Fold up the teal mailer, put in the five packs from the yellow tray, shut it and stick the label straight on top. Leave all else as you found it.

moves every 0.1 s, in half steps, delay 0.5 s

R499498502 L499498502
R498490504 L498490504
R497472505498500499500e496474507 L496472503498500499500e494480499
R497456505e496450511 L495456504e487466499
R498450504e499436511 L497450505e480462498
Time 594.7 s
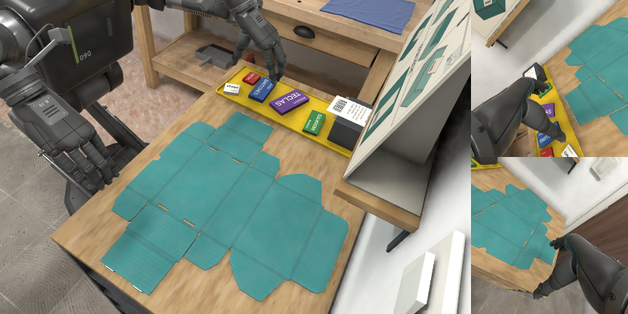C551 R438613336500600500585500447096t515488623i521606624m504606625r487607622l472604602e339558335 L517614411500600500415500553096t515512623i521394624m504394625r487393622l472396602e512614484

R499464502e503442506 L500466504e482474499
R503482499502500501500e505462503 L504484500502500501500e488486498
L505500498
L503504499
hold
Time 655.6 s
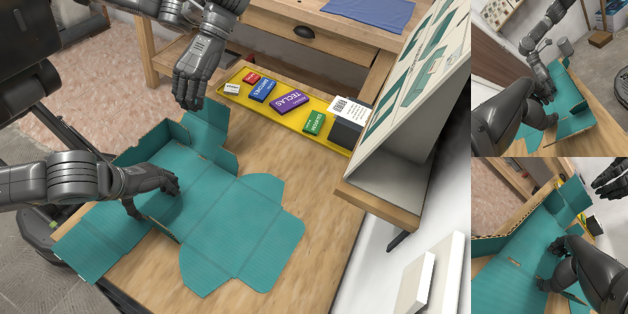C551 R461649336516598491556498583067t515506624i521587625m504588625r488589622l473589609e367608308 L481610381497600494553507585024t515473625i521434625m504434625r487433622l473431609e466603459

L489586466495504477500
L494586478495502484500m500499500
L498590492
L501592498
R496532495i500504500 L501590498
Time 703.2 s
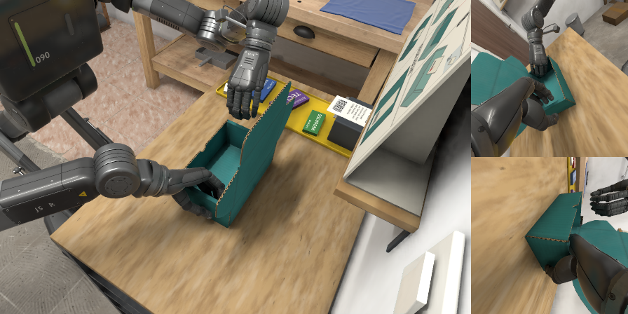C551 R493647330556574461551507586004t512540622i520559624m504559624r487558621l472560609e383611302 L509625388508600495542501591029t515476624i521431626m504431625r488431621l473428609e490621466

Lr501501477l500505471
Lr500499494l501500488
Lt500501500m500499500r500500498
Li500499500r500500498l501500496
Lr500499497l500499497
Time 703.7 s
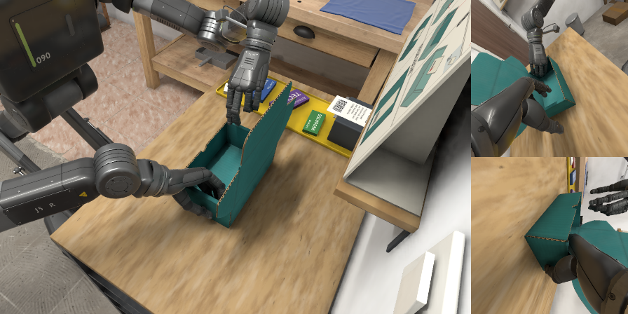C551 R493646330556574461551507586004t512540622i520559625m504559624r487559621l472560609e383611302 L509625388508600495542501591091t515507625i523400626m506400627r490461582l478460583e490621466

Lr500500498l500499497
L515504518500488500500t500495501i500511501m500506500r500499499l500500499
L544512545499466502500t500489501i500516501m500511500
L567520569499446502500t500489501i500514501m500512500
Rt505525487i500484493m500493496 L573522575499440502500t500488500i500505500m500512500
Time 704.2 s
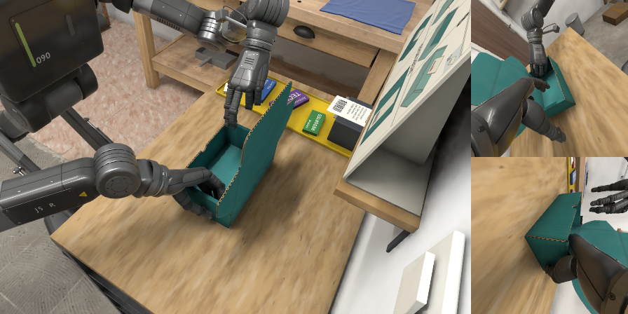C551 R493646330556574461551507586004t512540622i520559625m504559624r487559621l472560609e383611302 L509625388508600495542501591096t515513623i524394624m506393625r490461568l479461563e490621466

L573522575499440502500t500495500i500502500m500505500
L573522575497442501500t500498500m499500500
L573522575497442501500t500494500i500504500m500503500l500500499
L573522575499440502500t500498500i500501500m500502500l501500500
L574522573499440502500l501500500
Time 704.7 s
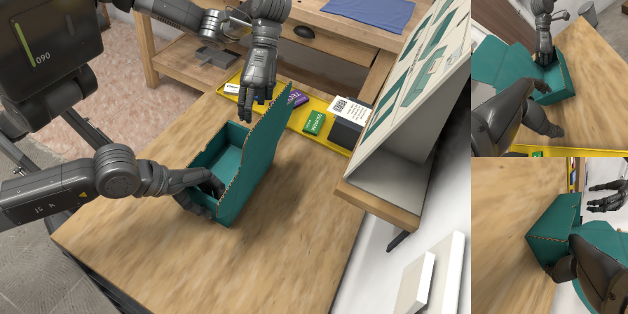C551 R493646330556573461551507586004t512540622i520559625m504559624r487559621l472560609e383611302 L519628398508600497517502599079t515501624i524409625m506405625r490460566l479461560e489624478

L574522573500442500500l500500501
L557516559500454500500i500499500
L528506532500476500500
hold
L496498498
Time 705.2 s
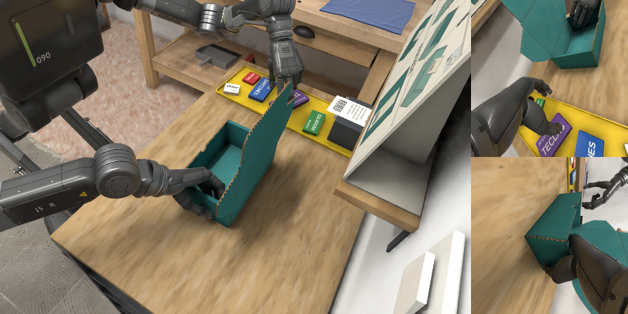C551 R493646330556573461551507586004t512540622i521559624m504559624r487559621l472560609e383611302 L538634416506600499465503593068t515494624i524412625m506410625r490460566l479461559e486626492

L496498498
hold
hold
L496496500
L496494500
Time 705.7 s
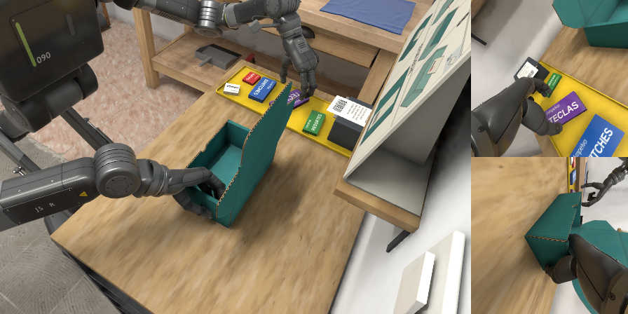C551 R493646330556573461551507586004t512540622i521559624m504559624r487558621l472560609e383611302 L548637426505600500442503581070t515495624i524411625m506410625r490460566l478461560e485626495

hold
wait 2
L496526500500496500500
L496554500500492500500
L497562501
L497546501500496500500
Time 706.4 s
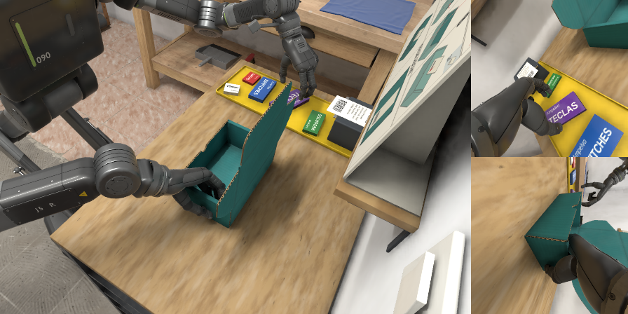C551 R493646330556573461551507586004t512540622i521559624m504559624r487558621l472560609e383611302 L548636426506600501442503581070t515495624i524411625m506410625r490460566l478461560e485626495

L497526501
Lt500497500i500503500m500503500
Rt504526487m500493497r501497500 L498500499t500491500i500509500m500508500
Lt500487500i500512500m500512500
Lt500493500i500507500m500508500
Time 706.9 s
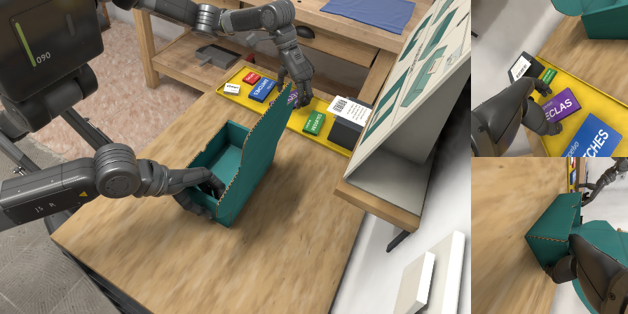C551 R493646330556573461551507586004t512540622i521559624m504559624r487558621l472560609e383611302 L547647426506600501439503579070t515495624i524411625m506410625r490460566l479461560e482630497

Lt501494500i500502500m500502500l500500499
Ri499484493r501496499 Lt501489499i499503500m500502499r500500497l501500497
Lt501482498i499507499m500505498
Lm500506498r500500497
L498498499t501482498i499510499m500509499r500500497l501500497
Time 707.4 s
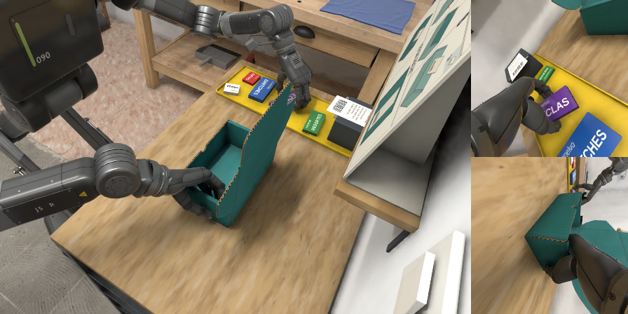C551 R493646330556573461551507586004t512540622i521559624m504559624r488559622l472560609e383611302 L547648426505600501438502579053t515489624i524420625m506420625r490460566l479461560e481631497

L500488500m500509499
L500472500r500500497
L497448501r500500497l500500498
L497436501
L497452501i500509499r500499497l500500498
hold
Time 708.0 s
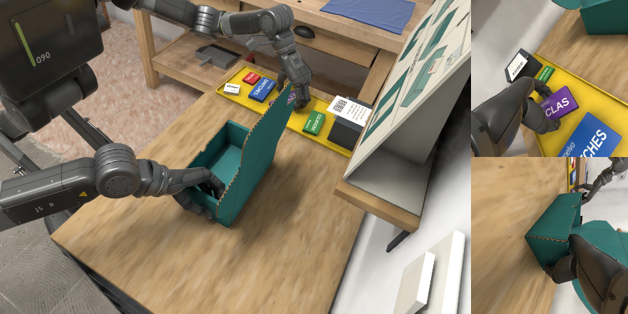C551 R493646330556573461551507586004t512540622i521559624m504559624r488558622l472560609e383611302 L547648426505600501438502579051t514486624i523421625m506420625r490460562l479461556e482631496

hold
Lt501482497r499499499l500499499
hold
L483488481500512500500
L458472447500534500500r500499499l500499499
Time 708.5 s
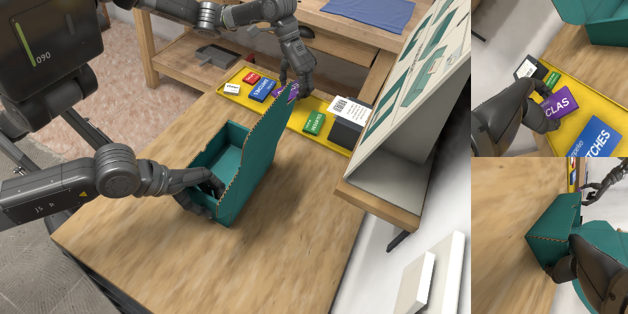C551 R493646330556573461551507586004t512540622i521559624m504559624r488558622l472560609e383611302 L547638426506600501438503579050t515486624i524421625m506421625r490460558l479461553e484627495

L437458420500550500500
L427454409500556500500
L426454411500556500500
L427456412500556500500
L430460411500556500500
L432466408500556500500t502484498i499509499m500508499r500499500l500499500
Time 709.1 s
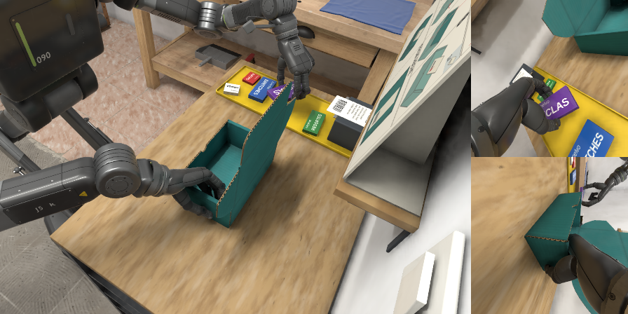C551 R493646330556573461551507586004t512540622i521559624m504559624r488558622l472560609e383611302 L540634417505600500455503589050t514486624i524421625m507421625r490458556l478459551e486626490

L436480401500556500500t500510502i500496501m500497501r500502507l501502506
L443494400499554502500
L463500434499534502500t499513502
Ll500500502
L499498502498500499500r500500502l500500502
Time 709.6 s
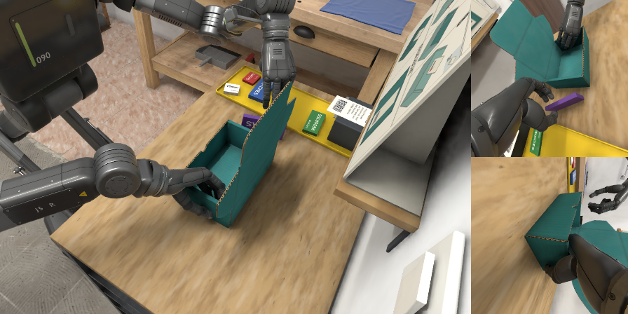C551 R493646330556573461551507586004t512540622i521559624m504559624r488558622l472560609e383611302 L522624394505600498503502600024t516469622i523430624m506429624r490458556l478459551e491621472

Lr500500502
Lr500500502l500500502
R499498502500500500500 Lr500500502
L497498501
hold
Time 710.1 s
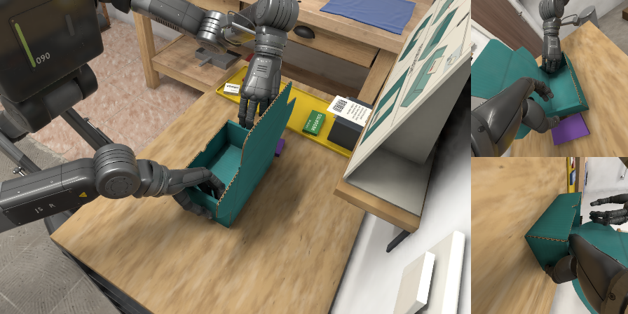C551 R493646330556573461551507586004t512540622i521559624m504559624r488558622l472560609e383611302 L514623380504600496528502596041t515482624i523425625m506425625r490460563l479461557e491618460

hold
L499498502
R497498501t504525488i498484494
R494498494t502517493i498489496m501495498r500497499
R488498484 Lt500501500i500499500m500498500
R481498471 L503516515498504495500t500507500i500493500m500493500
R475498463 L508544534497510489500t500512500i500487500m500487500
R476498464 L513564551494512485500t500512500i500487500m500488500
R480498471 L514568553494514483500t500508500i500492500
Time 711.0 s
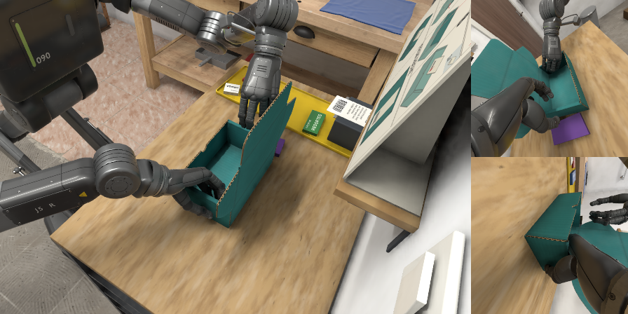C551 R493646330556573461551507586004t512540622i520559625m504559624r488558622l472560609e382611301 L514624380504600496528503596042t515482624i523425625m506425625r490460566l478461559e491618460

R487498482 L511548538495510488500
L504522518
hold
hold
hold
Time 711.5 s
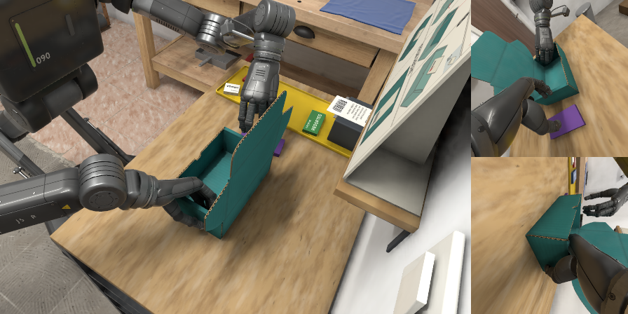C551 R488646322556573462551507586004t512540622i519559625m505559624r488558622l472560609e376610299 L517633387511599493534503594066t515493624i523412626m506412625r490460566l478461559e489626470

hold
hold
R497498501 L499498502
hold
R496496503
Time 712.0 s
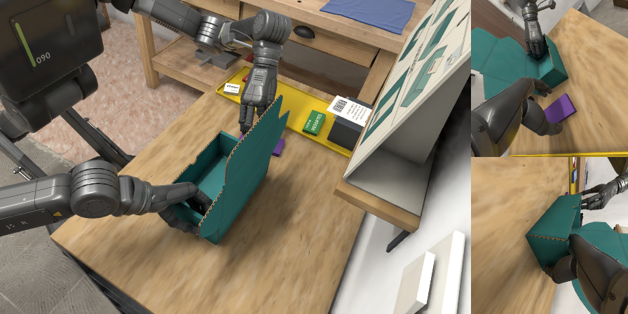C551 R487646321556573461551507586004t512540622i519559625m505559624r488558622l472560609e375610299 L518638390515598491537503593069t515496624i524411626m506411625r490460566l478461559e488627473

hold
L499498502
hold
L502502501502500501500
L509516496503500506500
L516528488505500512500
L518534485505500516500
L519536486506498515500
L518540487
R497498501 L517536489
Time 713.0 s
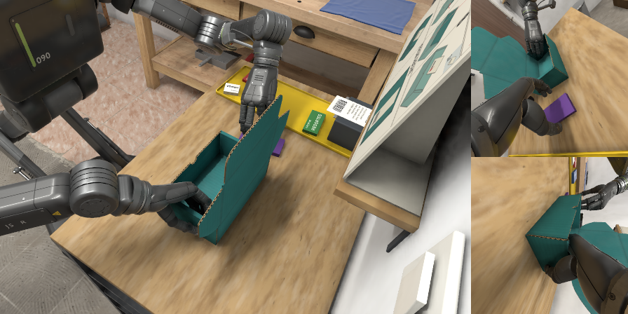C551 R487646321556573461551507586004t512540622i519559625m505559624r488558622l472560609e375610299 L518638391514599491537503593069t515496624i524411626m506411625r490460566l478461559e488627473

L510520494
Lt500495500i500503500m500504500
L499502502t500489500i500508500m500510500
Lt499487500i500511500m500512500
Lt500487500i500511500m500506500
